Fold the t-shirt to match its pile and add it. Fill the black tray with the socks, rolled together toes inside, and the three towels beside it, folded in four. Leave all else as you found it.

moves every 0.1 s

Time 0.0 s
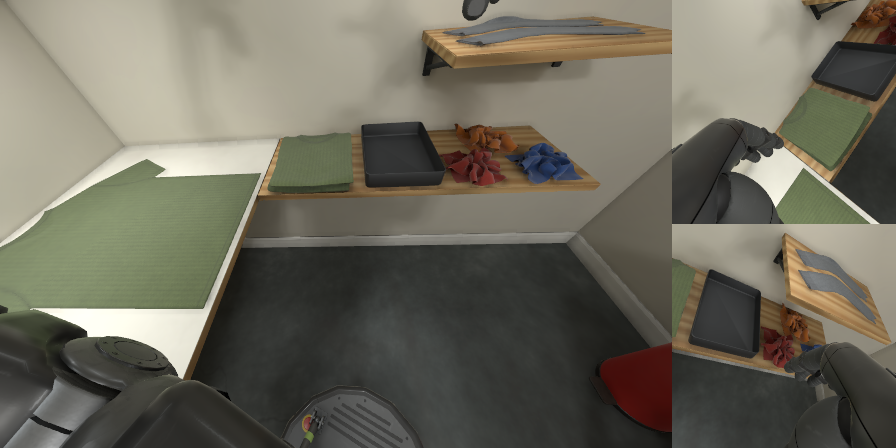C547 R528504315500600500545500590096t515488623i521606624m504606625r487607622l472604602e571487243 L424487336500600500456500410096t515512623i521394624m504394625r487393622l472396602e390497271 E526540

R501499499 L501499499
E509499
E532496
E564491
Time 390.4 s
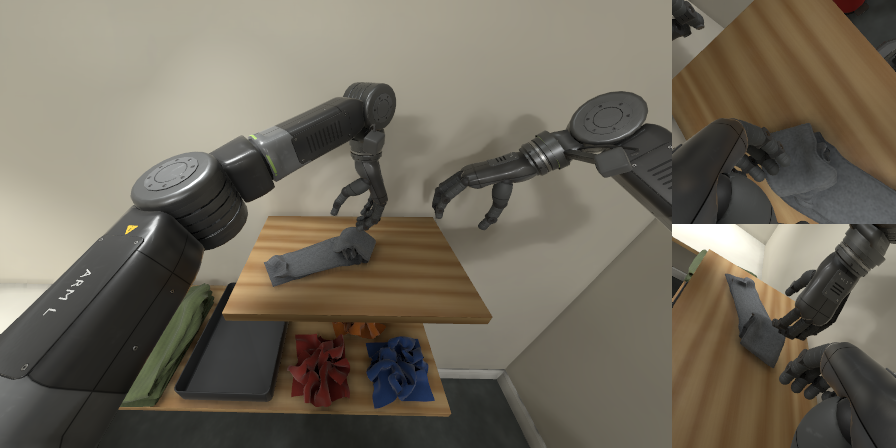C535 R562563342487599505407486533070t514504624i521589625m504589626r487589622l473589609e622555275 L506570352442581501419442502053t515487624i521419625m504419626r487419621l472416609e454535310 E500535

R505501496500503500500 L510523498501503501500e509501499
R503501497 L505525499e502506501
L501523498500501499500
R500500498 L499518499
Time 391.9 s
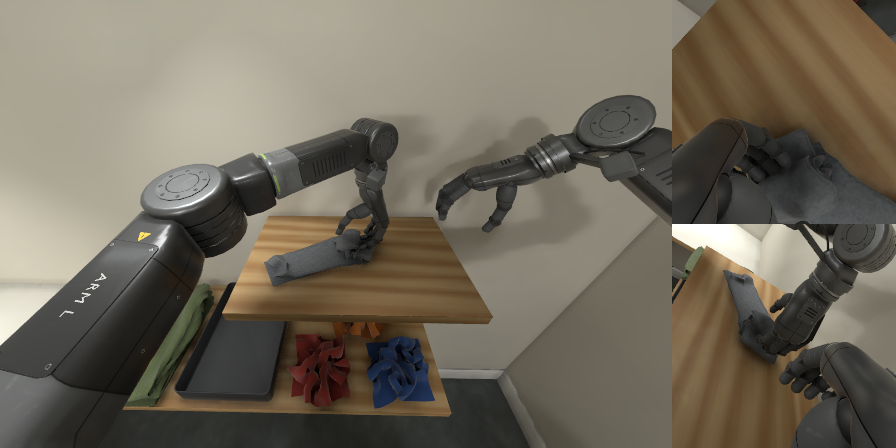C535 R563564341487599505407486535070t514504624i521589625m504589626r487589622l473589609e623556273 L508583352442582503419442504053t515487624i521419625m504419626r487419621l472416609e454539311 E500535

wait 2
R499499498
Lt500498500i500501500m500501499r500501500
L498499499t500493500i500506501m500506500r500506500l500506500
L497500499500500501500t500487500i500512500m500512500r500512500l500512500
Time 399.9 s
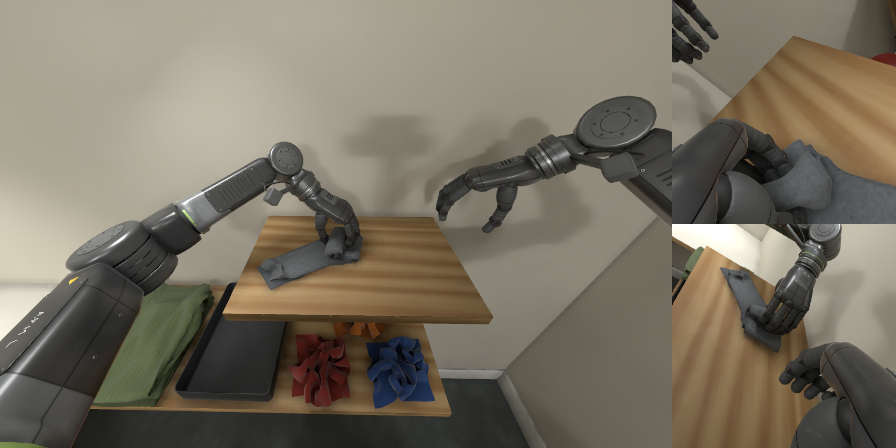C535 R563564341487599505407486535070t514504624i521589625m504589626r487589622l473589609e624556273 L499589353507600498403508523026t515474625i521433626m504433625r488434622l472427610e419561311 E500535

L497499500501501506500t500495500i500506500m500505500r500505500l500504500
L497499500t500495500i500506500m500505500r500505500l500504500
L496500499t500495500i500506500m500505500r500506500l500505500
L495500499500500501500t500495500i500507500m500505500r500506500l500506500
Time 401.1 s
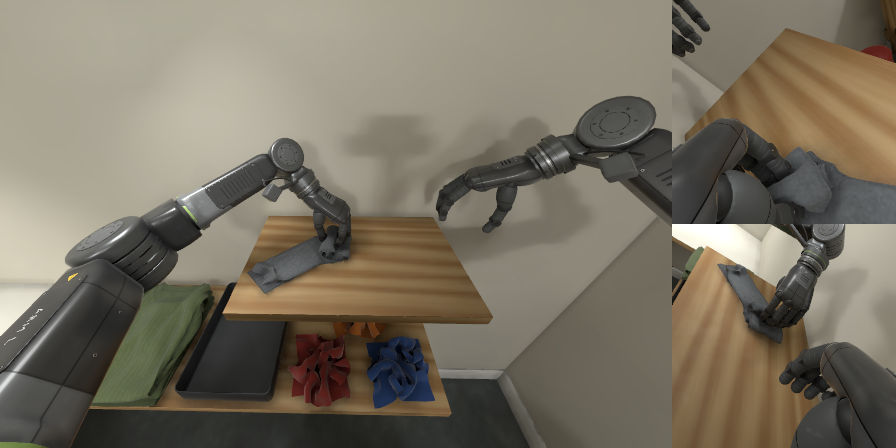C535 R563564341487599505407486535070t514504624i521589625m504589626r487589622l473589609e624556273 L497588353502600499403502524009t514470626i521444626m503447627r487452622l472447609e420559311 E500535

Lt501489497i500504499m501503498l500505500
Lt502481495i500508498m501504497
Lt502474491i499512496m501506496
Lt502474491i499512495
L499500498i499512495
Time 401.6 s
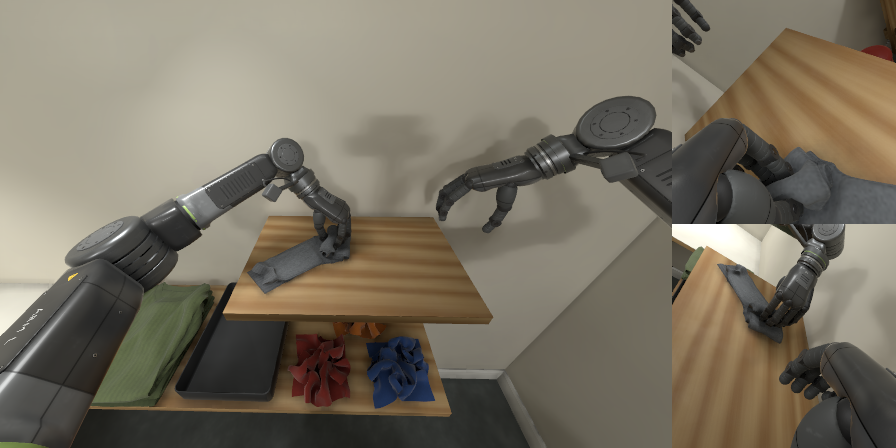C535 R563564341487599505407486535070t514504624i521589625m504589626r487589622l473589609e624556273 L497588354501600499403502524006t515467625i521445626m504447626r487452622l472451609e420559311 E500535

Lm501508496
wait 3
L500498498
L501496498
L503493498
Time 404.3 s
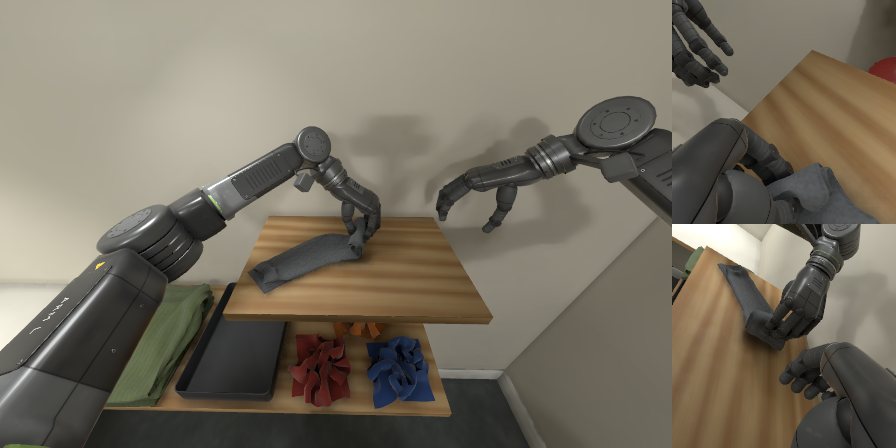C535 R563564341487599505407486535070t514504624i521589625m504589626r487589622l473589609e624556273 L514581351507600498403507522005t515466625i521446626m504447626r487452622l472451609e430555313 E500535

L515500497500498496500
L515500496500499495500
L515502496499499495500
L514503496499499495500
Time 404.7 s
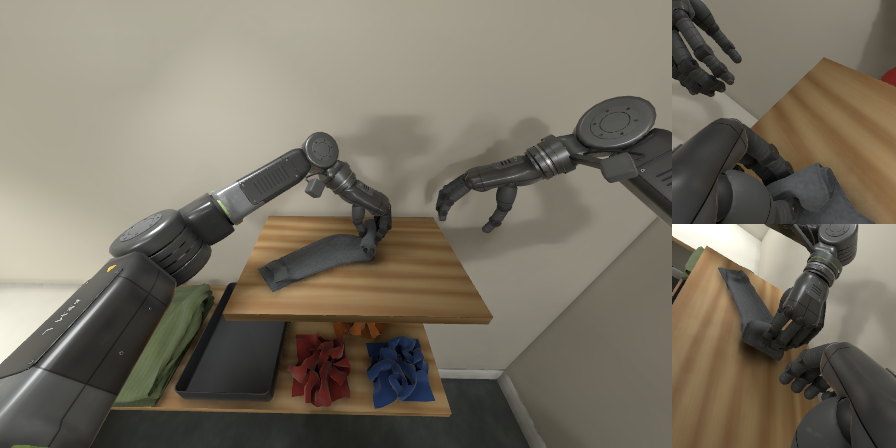C535 R563564341487599505407486535070t514504624i521589625m504589626r487589622l473589609e624556273 L521582350512599497403513520005t515466625i521445626m504446626r487452622l472451609e433558314 E500535

L513503497499499496500
L511502497500499496500
L508502497500499497500
L505501497500499498500
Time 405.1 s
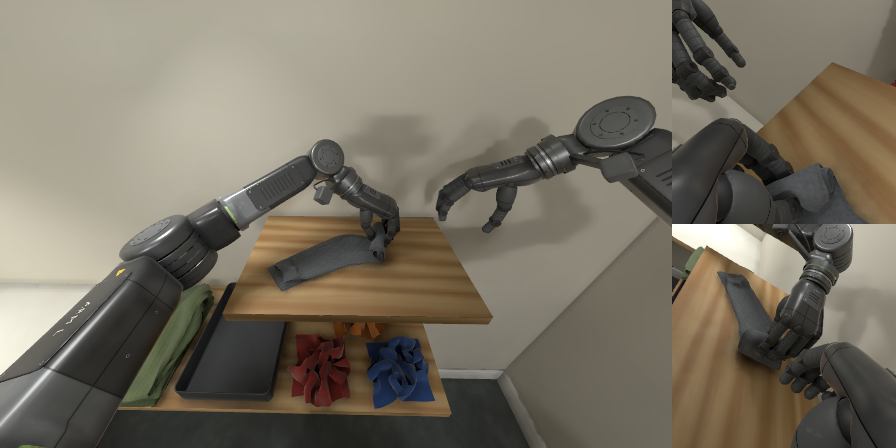C535 R563564341487599505407486535070t514504624i521589625m504589626r487589622l473589609e624556273 L525584349517599497403517519005t515466625i521445626m504446626r487452622l472451609e434560314 E500535

hold
hold
L499499499
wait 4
Le499493500
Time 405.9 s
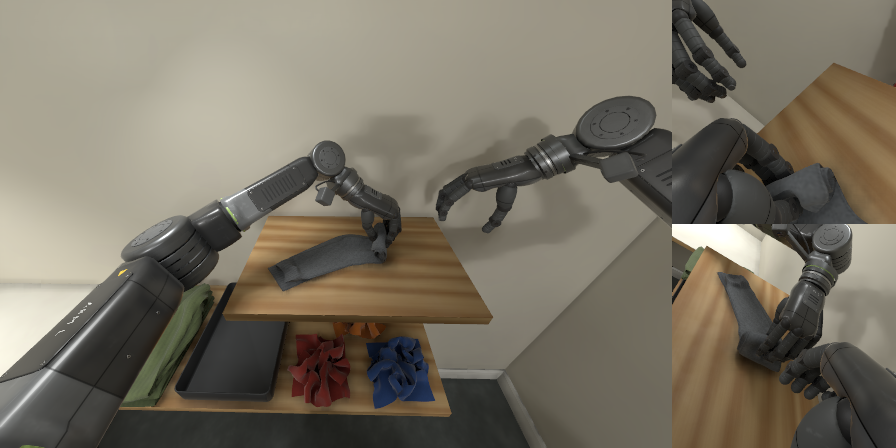C535 R563564341487599505407486535070t514504624i521589625m504589626r487589622l473589609e624556273 L526584349517598497403517518005t515466625i521445626m504446626r487452622l472451609e435560314 E500535

Le496485500
Le495480500
Le497479499
Le498478499
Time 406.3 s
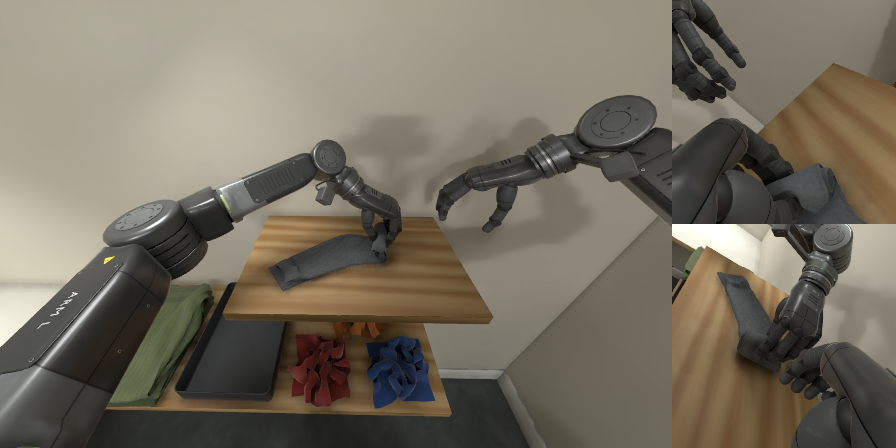C535 R563563341487599505407486535070t514504624i521589625m504589626r487589622l473589609e624555273 L526583349517598497403517518005t515466625i521445626m504446626r487452622l472451609e433553314 E500535

Le499483499
hold
hold
hold
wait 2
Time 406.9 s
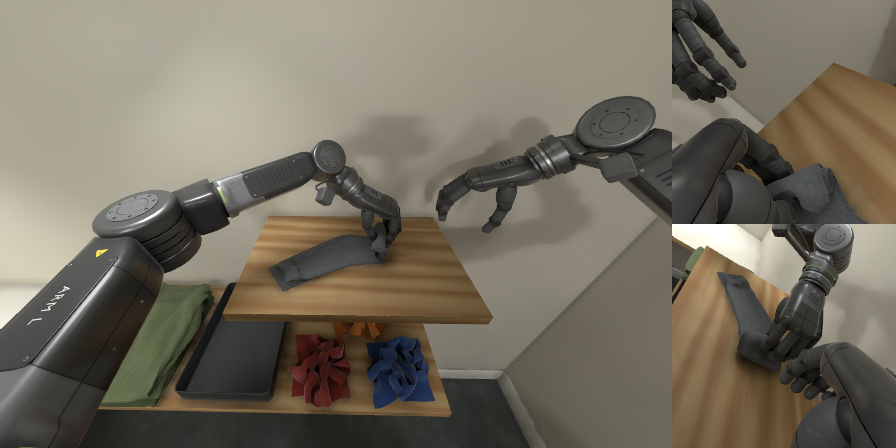C535 R563564341487599505407486535070t514504624i521589625m504589626r487589622l473589609e624556273 L526584349517598497403517518005t515466625i521445626m504446626r487452622l472451609e432549313 E500535

L498499498500500498500
L498499499499500496500
L497500499499500493500
L497500499498499490500
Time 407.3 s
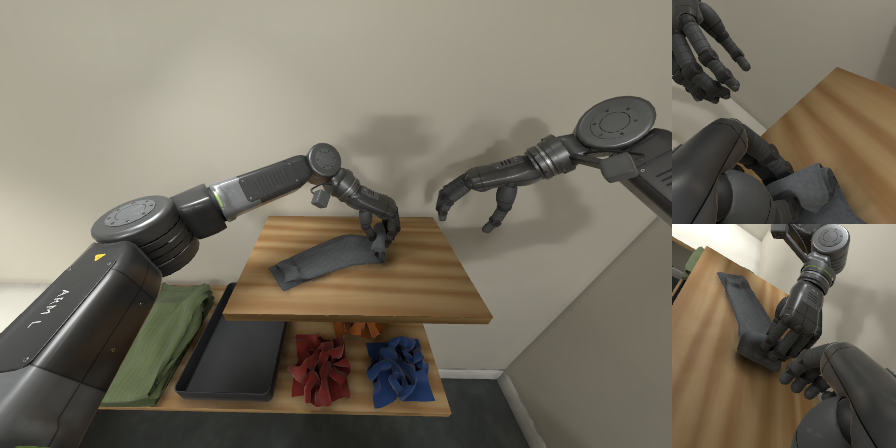C535 R563564341487599505407486535070t514504624i521589625m504589626r487589622l473589609e624556273 L526584349523597496405524518005t515466625i521445626m504446626r487452622l472451609e431551313 E500535

L496501499498499488500
L495501499498499487500
L494502499498500487500e487520497
L495502499497500487500
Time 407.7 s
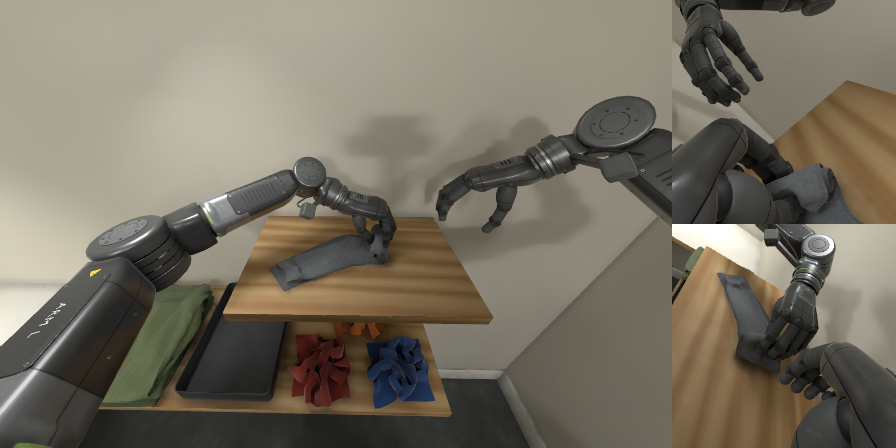C535 R563564341487599505407486535070t514504624i521589625m504589626r487589622l473589609e624556273 L525585349538592494409538516005t515466625i521445626m504446627r487452622l472451609e425559312 E500535

L495502500498499488500
L494503499498499489500
L493503499498498490500
L493503499499499491500
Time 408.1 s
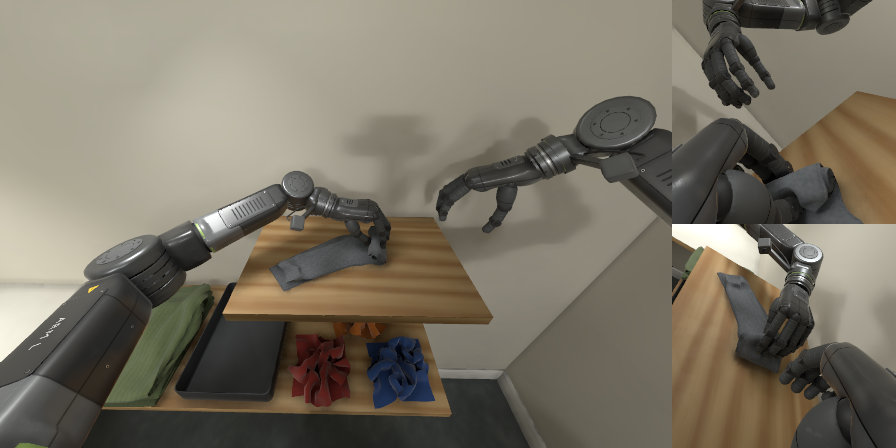C535 R563564341487599505407486535070t514504624i521589625m504589626r487589622l473589609e624556273 L524586350552585492416552513005t515465625i521445626m504446627r487452622l472451609e420567311 E500535

L493503499499499492500
L493503500499499493500
L493503500499499494500
L493503500499499495500
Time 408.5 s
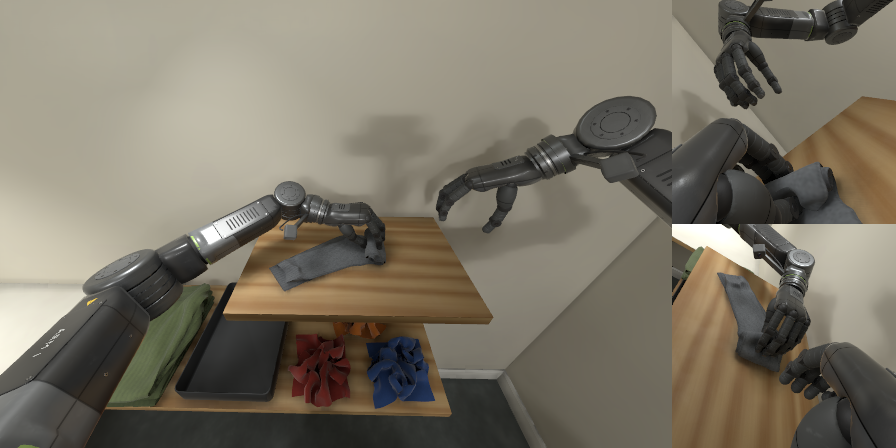C535 R563564341487599505407486535070t514504624i521589625m504589626r487589622l473589609e624556273 L522587350560580491421560512005t515465625i521445626m504446627r487452622l472451609e418574309 E500535

L493503499499499495500
L494502499500499496500
hold
L498500499
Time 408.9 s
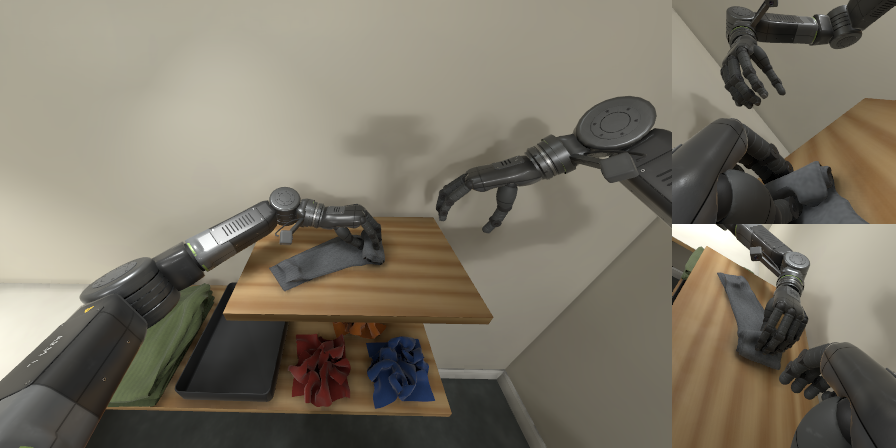C535 R564564341487599505407486535070t514504624i521589625m504589626r487589622l473589609e624556273 L520588350564577492424564510005t515465625i521445626m504446627r487451622l472451609e416577307 E500535

hold
hold
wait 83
L498498498500500504500t502479492i499512495m500508496r500501500l500499500
L498498498501500509500t501491496i499501498m499498498r499491501l498490502e501480505
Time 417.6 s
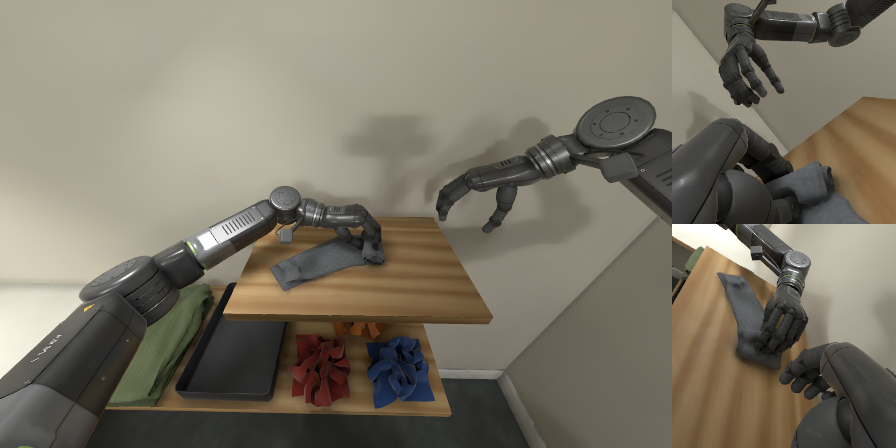C535 R564564341487599505407486535070t514504624i521589625m504589626r487589622l473589609e624556273 L520588350561579492422562511005t515465625i522444626m504445627r487451623l472451609e416576307 E500535

L498497499502500513500t500510500i500485500m499485500r499476502l498477502
L498497499502500513500t500521500i499477500m500481499r499469500l500470500
L498497499501500513500t500524500i500477499m501477498r500478499
L498498499501500513500t500518500i500487499m501486499r502490498
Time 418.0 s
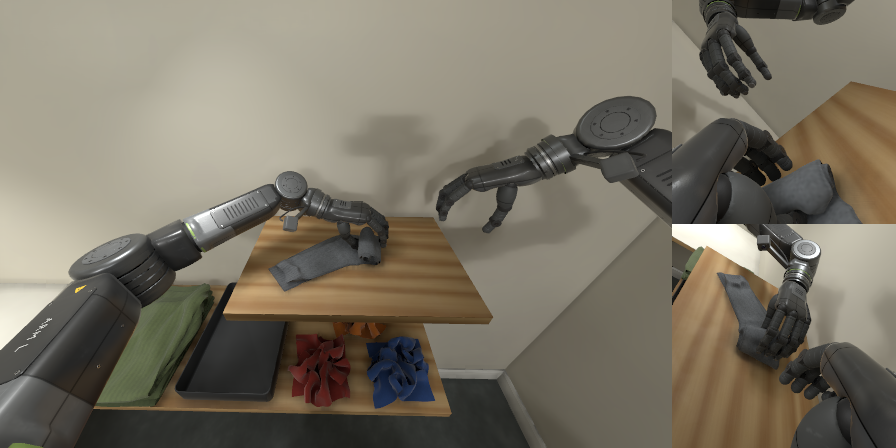C535 R564564341487599505407486535070t514504624i521589625m504589626r487589622l473589609e624556273 L519587350548588493413548512037t515477624i521423626m504426626r486422623l471422610e417566310 E500535

L497499499502500512500t500515500i500496500m500493500r502497498l502495499
L497500499502500510500t501512500
L496500499501500509500t501510500i500501500
L496500499501500508500t501508500
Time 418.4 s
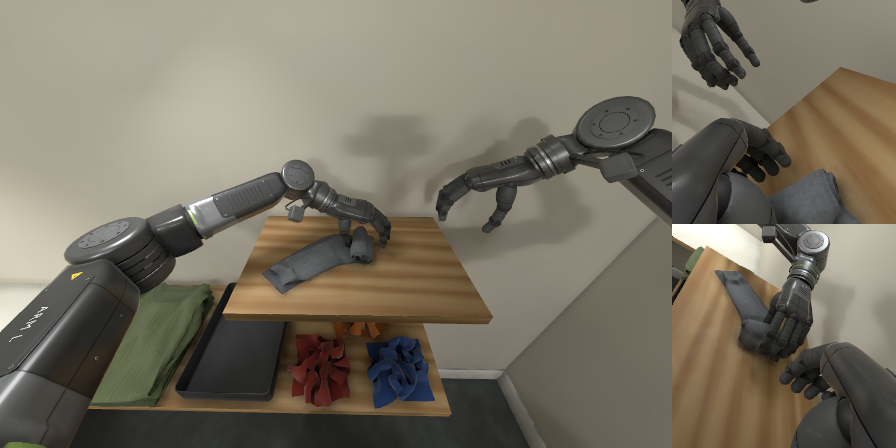C535 R563564341487599505407486535070t514504624i521589625m504589626r487589622l473589609e624556273 L517587350533594495407533513054t515489624i521420626m504419625r488420621l473418609e419559311 E500535

L496499499501500507500
L496499499501500507500t500504500
L497498499501500507500t500502500
L498497499501500507500t500500501e507483501
